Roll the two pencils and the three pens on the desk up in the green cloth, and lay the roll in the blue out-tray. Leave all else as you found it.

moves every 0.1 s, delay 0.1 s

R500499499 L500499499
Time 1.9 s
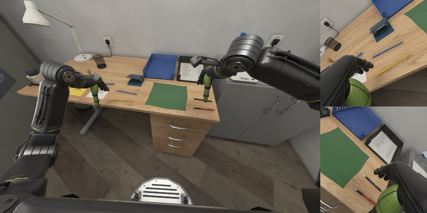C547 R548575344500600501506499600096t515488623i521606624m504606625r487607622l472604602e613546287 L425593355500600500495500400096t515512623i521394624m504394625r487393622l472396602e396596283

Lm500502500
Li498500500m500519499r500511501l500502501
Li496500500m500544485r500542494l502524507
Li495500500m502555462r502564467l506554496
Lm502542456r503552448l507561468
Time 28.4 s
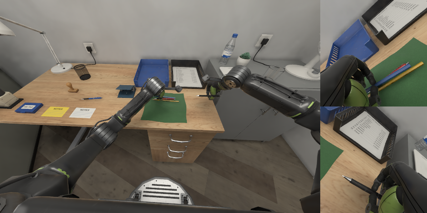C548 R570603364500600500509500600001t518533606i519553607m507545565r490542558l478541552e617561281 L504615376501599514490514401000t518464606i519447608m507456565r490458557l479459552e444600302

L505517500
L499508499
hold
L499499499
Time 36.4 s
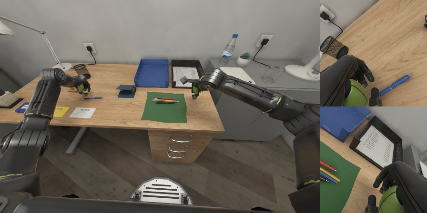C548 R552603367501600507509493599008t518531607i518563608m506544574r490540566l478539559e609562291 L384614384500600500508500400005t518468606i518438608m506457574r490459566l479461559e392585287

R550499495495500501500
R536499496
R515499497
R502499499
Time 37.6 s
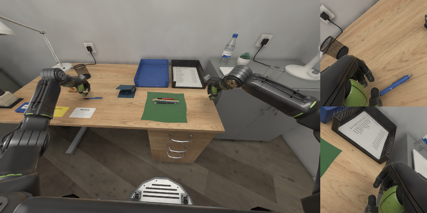C548 R572602365500600501509499600008t518531607i518563608m506544574r490540566l478539559e618560281 L384613384500600500508500400005t518468606i518438608m506457574r490459566l479461559e392585287

L502504499t499505500i499496500
L504514499t499505501
L504519499t500503500
L503518498t500501500i500499500
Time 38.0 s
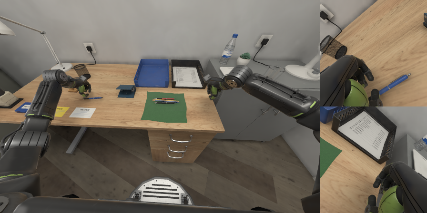C548 R572602365500600501509499600008t518531607i518563608m506544574r490540566l478539559e618560281 L384616384500600500508500400010t517471606i517435608m506457574r490459566l479461559e392587287

L502515499
L501514499
L500511499
L500506499
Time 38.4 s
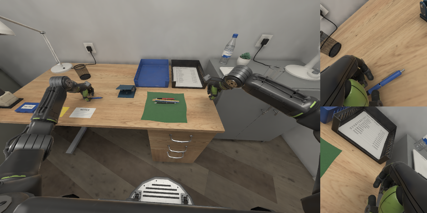C548 R572602365500600501509499600008t518531607i518563608m506544574r490540566l478539559e618560281 L385624384500600500508500400012t517472606i517434608m506457574r490459566l479461559e393590285

L500502499
L501503499
hold
hold
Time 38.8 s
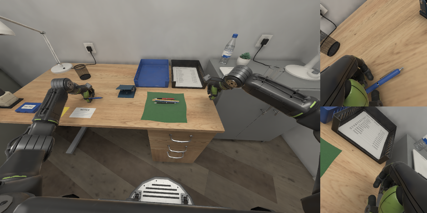C547 R572602365500600501509499600008t518531607i518563608m506544574r490540566l478539559e618560281 L385626384500600501508501400012t517472606i518435607m506457574r490459566l479461559e393590285

Lt500495500i500504501
L500502499
hold
L500501498i500504500
Lt500499500i500505500
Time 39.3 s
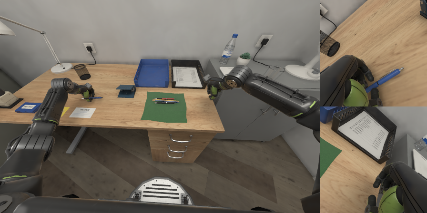C548 R572603365500600501509499600008t518531607i518563608m506544574r490540566l478539559e618560281 L385626384500600501508501400006t517468606i518437607m506457574r490459566l479461559e393590285

Lt500498500
Lt500498500i500504500
Lt500497500i500504501
Lt500497500i500504501
